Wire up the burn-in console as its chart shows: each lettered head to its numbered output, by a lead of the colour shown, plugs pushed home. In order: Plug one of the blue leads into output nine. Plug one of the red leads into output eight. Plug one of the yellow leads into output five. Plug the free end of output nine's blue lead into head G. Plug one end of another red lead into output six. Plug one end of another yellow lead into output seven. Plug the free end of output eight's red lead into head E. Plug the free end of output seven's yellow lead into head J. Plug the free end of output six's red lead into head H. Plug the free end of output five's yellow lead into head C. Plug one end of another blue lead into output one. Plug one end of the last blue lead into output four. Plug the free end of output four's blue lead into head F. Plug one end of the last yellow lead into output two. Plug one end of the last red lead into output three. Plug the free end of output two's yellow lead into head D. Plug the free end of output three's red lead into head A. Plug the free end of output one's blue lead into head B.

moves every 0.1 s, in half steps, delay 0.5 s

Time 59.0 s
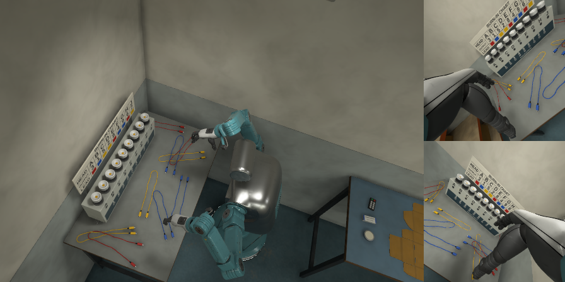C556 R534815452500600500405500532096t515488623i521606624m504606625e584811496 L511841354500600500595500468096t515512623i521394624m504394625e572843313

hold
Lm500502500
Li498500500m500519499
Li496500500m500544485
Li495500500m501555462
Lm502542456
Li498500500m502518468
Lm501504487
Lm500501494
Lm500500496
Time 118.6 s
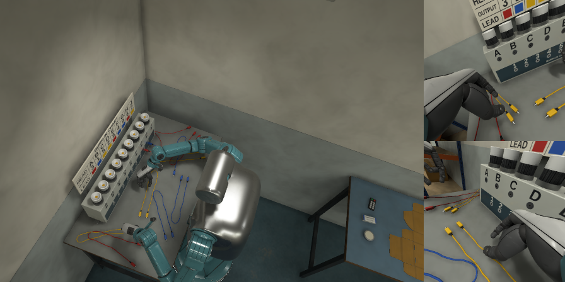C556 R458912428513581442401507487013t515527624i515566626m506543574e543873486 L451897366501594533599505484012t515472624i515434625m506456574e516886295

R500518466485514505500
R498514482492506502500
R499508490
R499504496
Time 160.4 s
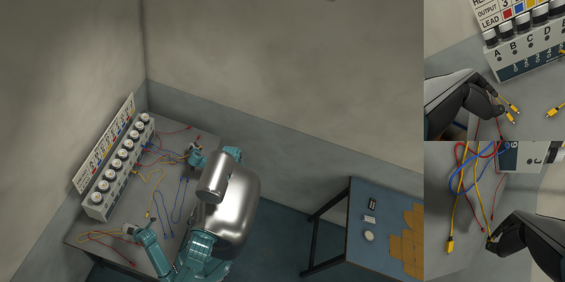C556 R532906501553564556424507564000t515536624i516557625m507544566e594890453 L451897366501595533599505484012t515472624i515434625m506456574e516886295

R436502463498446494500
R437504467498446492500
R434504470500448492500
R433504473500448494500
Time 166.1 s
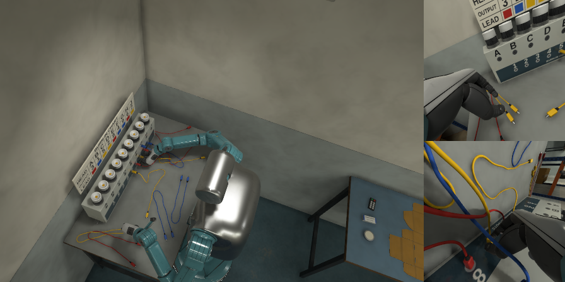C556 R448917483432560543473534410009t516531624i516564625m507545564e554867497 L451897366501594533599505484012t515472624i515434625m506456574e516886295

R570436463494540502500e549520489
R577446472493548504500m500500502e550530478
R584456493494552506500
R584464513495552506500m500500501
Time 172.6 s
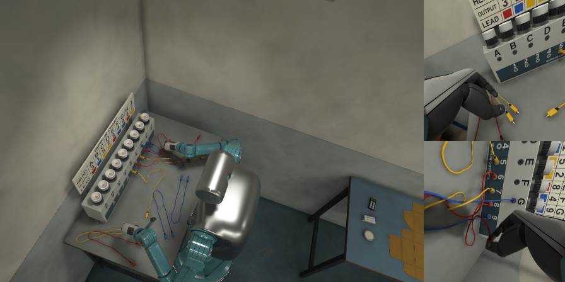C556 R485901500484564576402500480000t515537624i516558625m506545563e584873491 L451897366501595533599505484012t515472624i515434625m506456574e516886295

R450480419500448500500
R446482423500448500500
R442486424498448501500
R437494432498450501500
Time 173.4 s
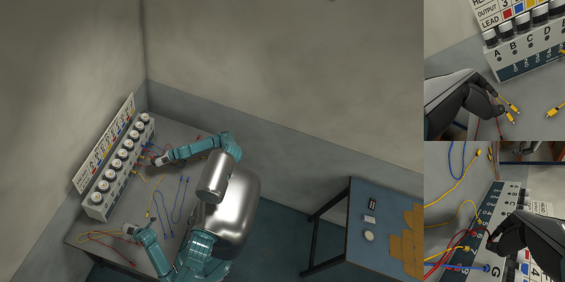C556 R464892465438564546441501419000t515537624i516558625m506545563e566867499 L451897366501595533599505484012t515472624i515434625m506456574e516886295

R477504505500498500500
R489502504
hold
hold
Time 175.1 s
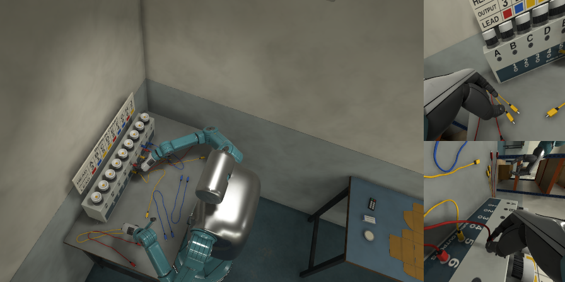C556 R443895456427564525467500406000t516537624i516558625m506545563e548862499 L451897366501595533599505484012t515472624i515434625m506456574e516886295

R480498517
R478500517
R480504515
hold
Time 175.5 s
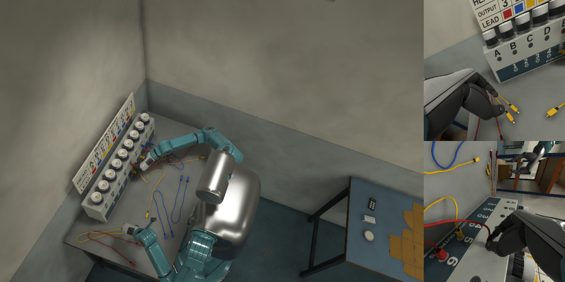C556 R442895457427564524468500405000t517538624i517559625m506545563e547862499 L451897366500594533599505484012t515472624i515434625m506456574e516886295

R485504513t502531485
hold
hold
R492502507500500500500t500516494i502483494
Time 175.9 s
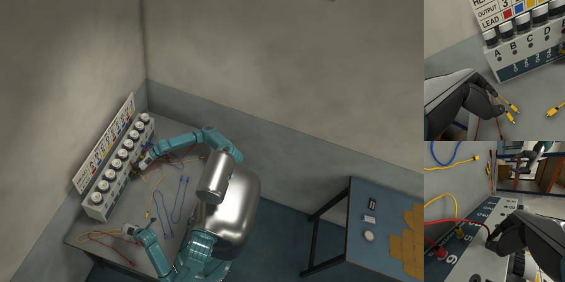C556 R440895457427564524468499405000t518538624i517559625m506545563e546861499 L451897366500594533599505484012t515472624i515434625m506456574e516886295

R499500503t501500500i500499500
R499500503t500499500i500501500
Rt500499500i500501500
R498500501t500498499i500501499
Rt500498500i500502500
Rt499492500i500506500m500499504
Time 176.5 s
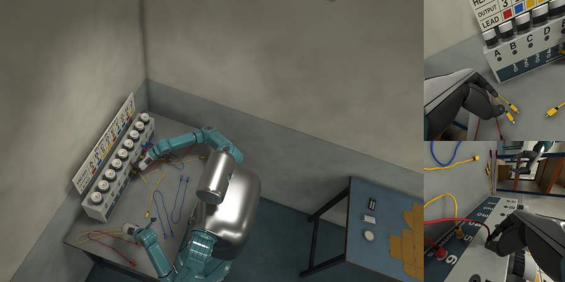C556 R440895457427564524469499405000t518537624i516560625m506545563e546861499 L451897366501594533599505484012t515472624i515434625m506456574e516886295

R504496499t498493501i499506500
R515482495i499503500m500499508
R533466492500502500500i499500500m500499507
R553452488500514500500t499499500m500500505
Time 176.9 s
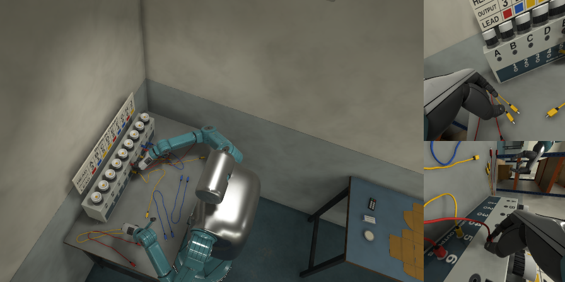C556 R440894457427564524468500405004t518535623i516562625m506545563e546861499 L451897366501594533599505484012t515472624i515434625m506456574e516886295

R565448488500528500500
R569464499500542500500m500500502
R567484513500550500500m500500502
R565500519500554500500
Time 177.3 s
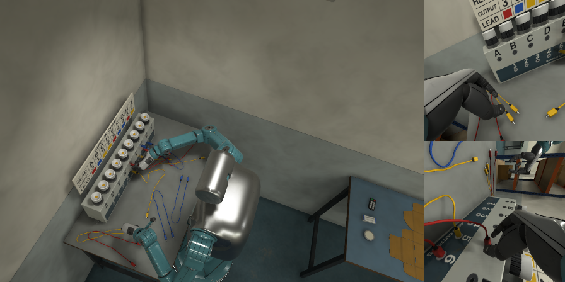C556 R445890456428564525467500406012t516528624i515567625m506543571e548860500 L451897366501594533599505484012t515472624i515434625m506456574e516886295

R564510524500556500500
R562518524500556500500
R561520527502556499500
R559522528501556497500
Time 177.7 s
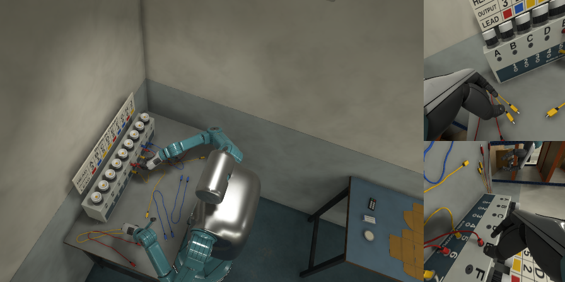C556 R458883457436564543444499417012t516528624i515567625m507543573e557865499 L451897366501594533599505484012t515472624i515434625m506456574e516886295

R559524528501556497500
R560526529501556497500
R558528530501556497500
R558528530501554497500
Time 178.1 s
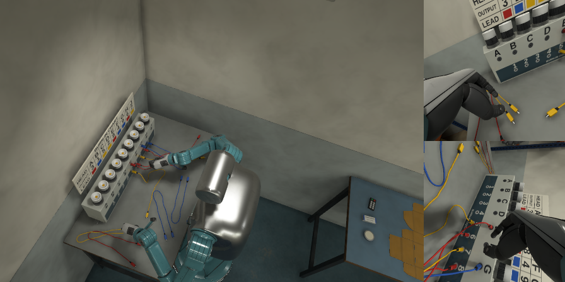C556 R473886464460564566414499449012t516528624i515567625m507543574e563875492 L451897366501594533599505484012t515472624i515434625m506456574e516886295

R556528531502554499500
R556528531502554499500e517530448
R556528531501556497500e525536431
R556528533499556498500e527534420
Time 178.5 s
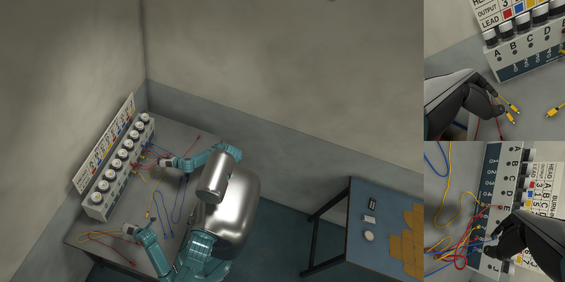C556 R485891470486565575402499482012t516528624i515567625m507543574e567882483 L451897366501594533599505484012t515472624i515434625m506456574e516886295

R557528535499554498500e525528419
R557528535501554497500e521524420
R557528535501554497500e515520420
R557530535501554497500e509514430
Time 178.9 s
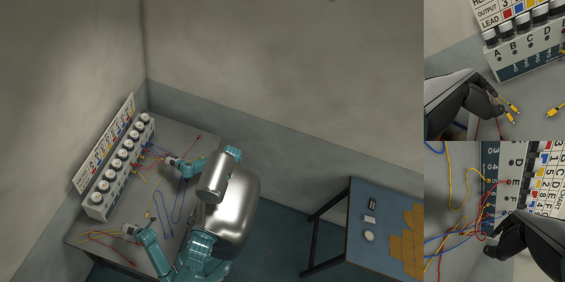C556 R498896476515565575402499521012t516528624i515567625m507543574e571888472 L451897366501595533599505484012t515472624i515434625m506456574e516886295

R559530534501554497500
R558530536499554498500
R556530537499552498500
R553530534499550498500
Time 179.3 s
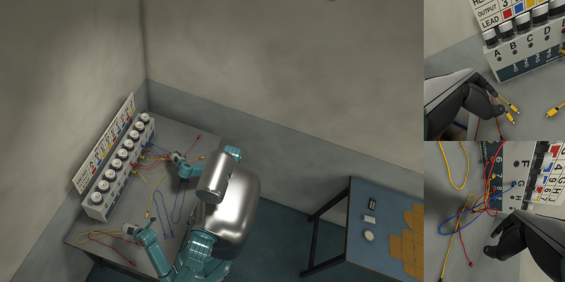C556 R513902484546565561421499561012t516528624i515567625m507543574e576893456 L451897366501594533599505484012t515472624i515434625m506456574e516886295

R549528529500544500500
R538524522500532500500
R528518516500518500500
R516514510500508500500
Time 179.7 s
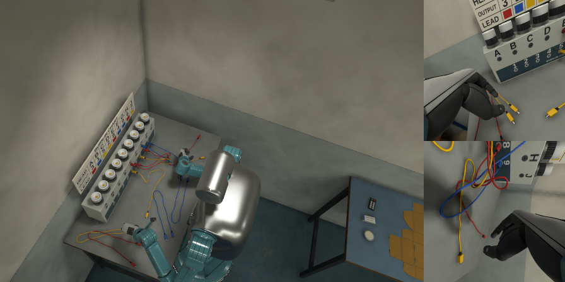C556 R526908491566564538450500586012t516528624i515567625m507543574e576894449 L451897366501594533599505484012t515472624i515434625m506456574e516886295

R508508504
R504504501
R502502499
hold
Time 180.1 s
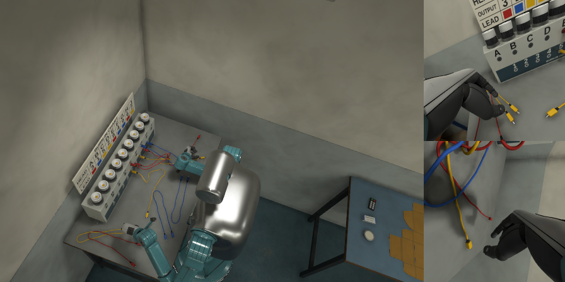C556 R533912495572565524468500595012t516528624i515567625m507543574e576894448 L451897366501594533599505484012t515472624i515434625m506456574e516886295

hold
R509520503500498500500
R521540506
R528552508502496499500
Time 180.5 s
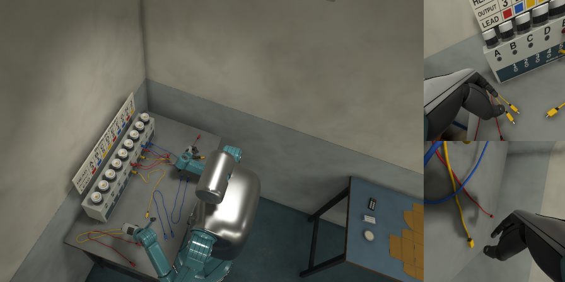C556 R534913495573564524469500595012t516528624i515567625m507543574e576894448 L451897366501594533599505484012t515472624i515434625m506456574e516886295

R525554507500496500500t500502500i500497500
R521546506500496500500t499505500i500495500
R516534505
R509520503t500504500i501495500
Rt500504500i500495500
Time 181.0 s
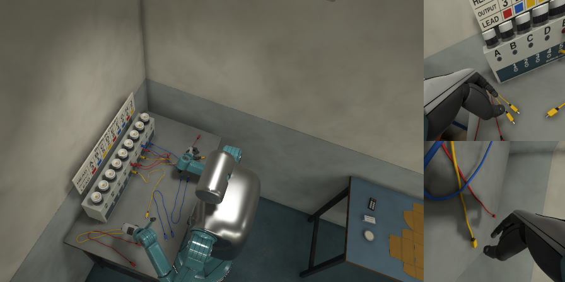C556 R537919496573564524468500595012t516528624i515567625m507543574e581894446 L451897366501594533599505484012t515472624i515434625m506456574e516886295

R500500500t500504500i500495500
Rt500504500i500495500
Rt501505498i501494498
Rt502515494i503484493m500500498
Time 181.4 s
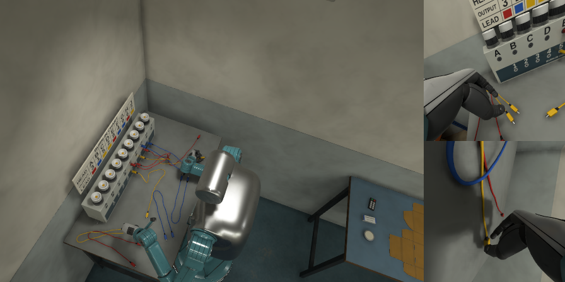C556 R541927497572564526466500594006t515532624i515562625m507543574e585893445 L451897366501594533599505484012t515472624i515434625m506456574e516886295

Rt503525489i505475488m500500497
Rt503527488i505475487m500500497
R500488500i505475488m500500497
R498466501500498500500m500500497
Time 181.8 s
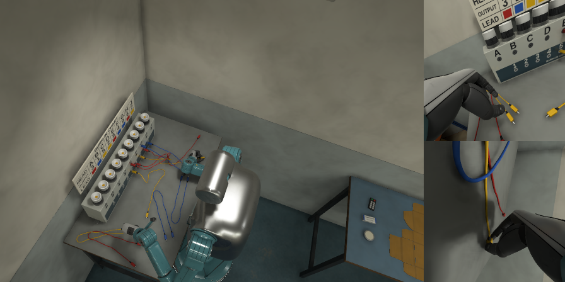C556 R541928497572564526466500594002t515534625i516559626m507543574e585893445 L451897366501594533599505484012t515472624i515434625m506456574e516886295

R492448500497486499500m500500497
R482442503495468497500m500500497
R471444507494454495500
R461450508494446495500m500500497e524490528
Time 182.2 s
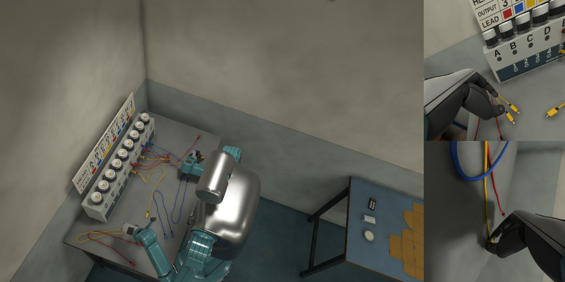C556 R541928497572564526466500594000t515535624i516557625m507543571e585893445 L451897366501594533599505484012t515472624i515434625m506456574e516886295

R455456510494442495500e519490521
R451458511494442494500m500500497
R452460513494444494500
R450464516496444493500
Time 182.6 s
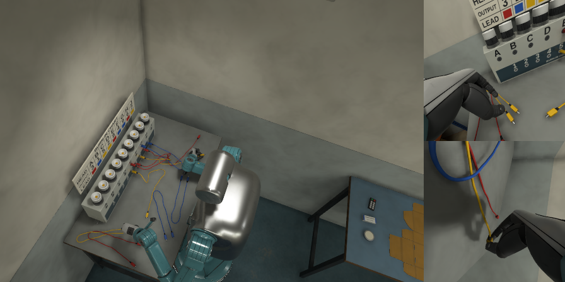C556 R537916498566564538448503585000t515536624i516557625m507543567e589892449 L451897366501594533599505484012t515472624i515434625m506456574e516886295

R450466516496442495500m500501499
R450466516496442495500
R450466516498444492500
R447468519500444492500
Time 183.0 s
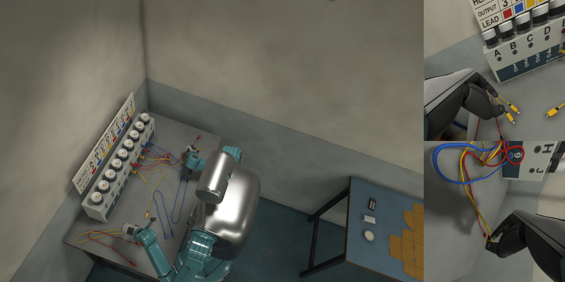C556 R527907502549564560418509557000t515536624i516557625m507544564e593890456 L451897366501594533599505484012t515472624i515434625m506456574e516886295

R447470519500444492500
R447472519498442492500
R447474519500442494500
R446476521500442494500
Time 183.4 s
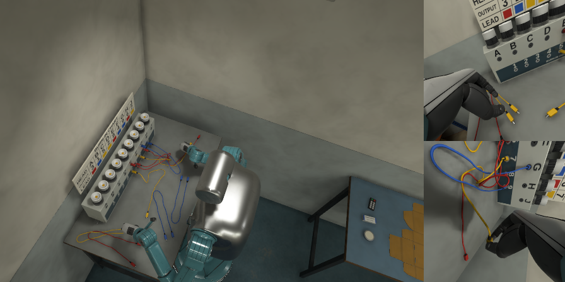C556 R515899505524563574403515519000t515536624i516557625m507544563e595884470 L451897366501594533599505484012t515472624i515434625m506456574e516886295

R444480522502444493500
R442484522502444493500
R442490522502442493500
R442496522503442495500
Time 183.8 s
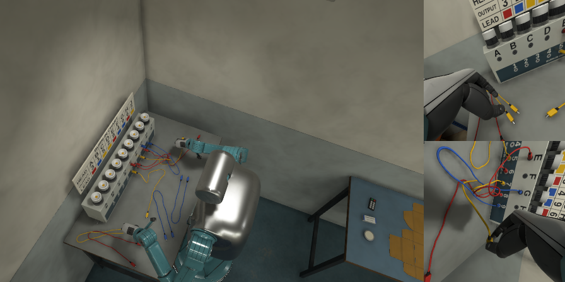C556 R503893509496562578405521478000t515536624i516557625m507545563e596874486 L451897366501594533599505484012t515472624i515434625m506456574e516886295

R441502525505442496500
R441510527505444496500e452436542
R444516530505446496500e446476523
R446520529505448496500
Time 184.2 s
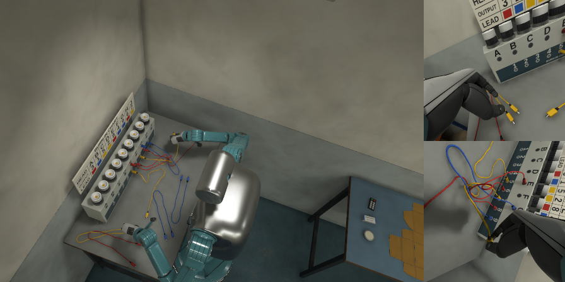C556 R491890513471562573420526446000t515536624i516557625m507545563e593858501 L451897366501594533599505484012t515472624i515434625m506456574e516886295

R450520522506456498500
R454516514504474499500
R465510509502488499500
R478504505
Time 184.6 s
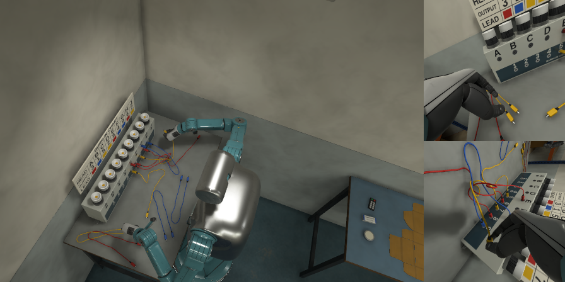C556 R477891518444561556452532418000t515536623i516557625m507545563e584846510 L451897366501595533599505484012t515472624i515434625m506456574e516886295

R490502501
hold
hold
hold
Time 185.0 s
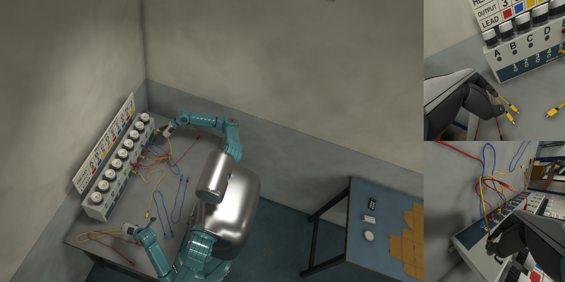C556 R468894521434560545471534411000t515536623i516557625m507545563e573852509 L451897366501595533599505484012t515472624i515434625m506456574e515886295

hold
hold
R498500501500498500500t505528487i506472485
R497500503499496498500t505530486i506470484
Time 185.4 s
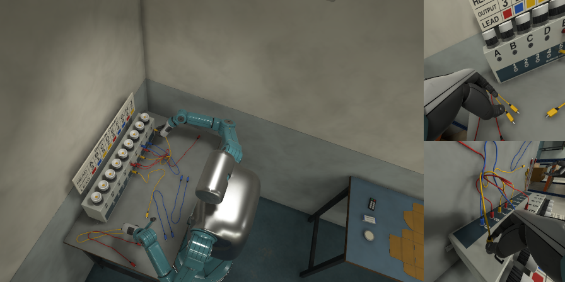C556 R466895522434560544472534411000t515536623i516557625m507545563e571853508 L451897366501594533599505484012t515472624i515434625m506456574e515886295

R492500502t505531485i506469483
R489500504
R489500504
R489500504i506469483
R487498506
R487496511
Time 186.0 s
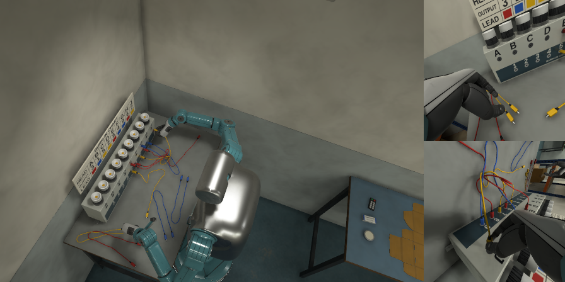C556 R465895522433561543473535410000t515536624i516557625m507545563e570854508 L451897366501595533599505484012t515472624i515434625m506456574e515886295

R483494514
R481494514
R480496515
R480498515
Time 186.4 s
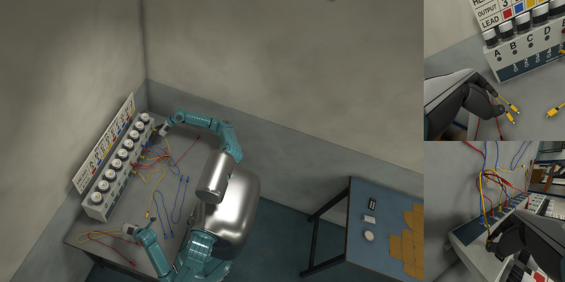C556 R463895523434561543474534410000t515536623i516557625m507545563e567854508 L451897366501594533599505484012t515472624i515434625m506456574e515886295

R483500514
R485502513
hold
hold
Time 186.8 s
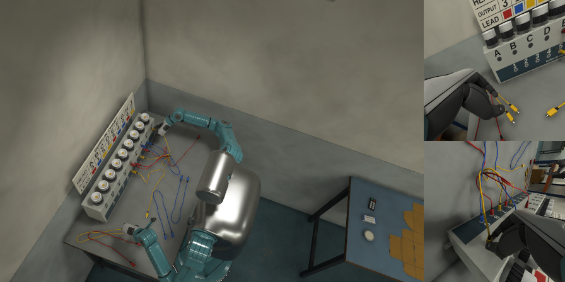C556 R461894523434562542474534410000t517536623i516557625m507545563e564855507 L451897366500594533599505484012t515472624i515434625m506456574e516886295

R494500508501500502500t501523490i504475488
R501500502500500500500t500508497i501491497
R500502500t500499500i499500500
Rt500499500i499501500
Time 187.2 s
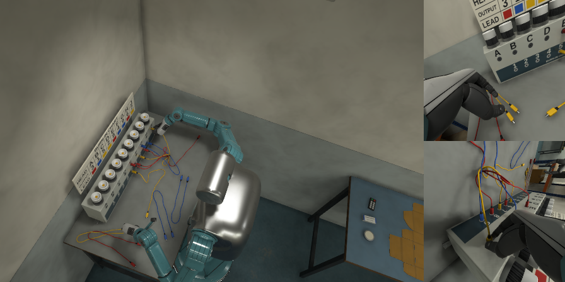C556 R461895524434562542474534410000t517537623i516558625m507545563e563855507 L451897366500594533599505484012t515472624i515434625m506456574e516886295

Rt500498500i500501500
Rt500498500i500502500
Rt500494500i500505499m500500502
R502496499t499494500i499506499m500499505
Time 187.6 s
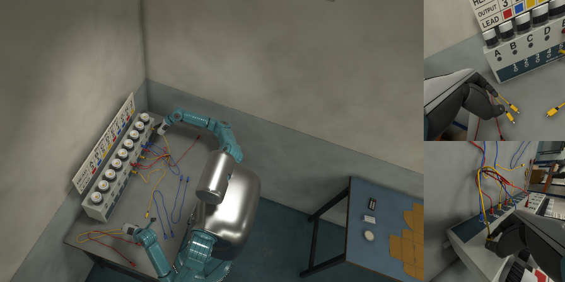C556 R461894523434562542475534409000t518536623i516559625m507545563e564855507 L451897366501594533599505484012t515472624i515434625m506456574e515886295

R516480491t498495501i499504500m500499504
R532464482498502501500m499499507
R552450477496516501500
R564448476494532502500m500500505
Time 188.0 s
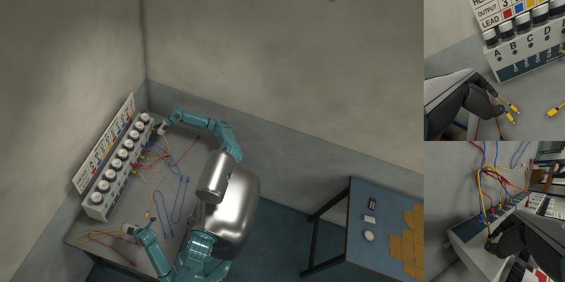C556 R461895523434562542474534410004t517534623i516561626m507545563e564855507 L451897366501595533599505484012t515472624i515434625m506456574e515886295

R568468483493542504500
R567492494493548504500e566398517
R554506500493542504500m500501501e536386516
R540512500493534504500e510390512
